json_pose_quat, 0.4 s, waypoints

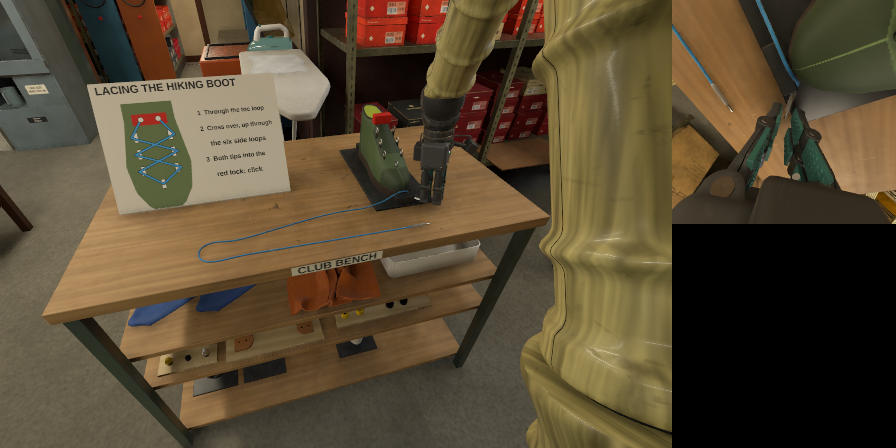R 649 -484 34, -7 -7 -99, 70 -72 0, 15. Camera 130 -31 471, 72 -28 -63, -36 -93 0
{"arm": {"position": [0.649, -0.484, 0.034], "rotation": [0.017, 0.925, 0.377, -0.047], "gripper": 0.015}}

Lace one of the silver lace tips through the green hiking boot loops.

{"arm": {"position": [0.649, -0.484, 0.028], "rotation": [0.018, 0.923, 0.381, -0.047]}}
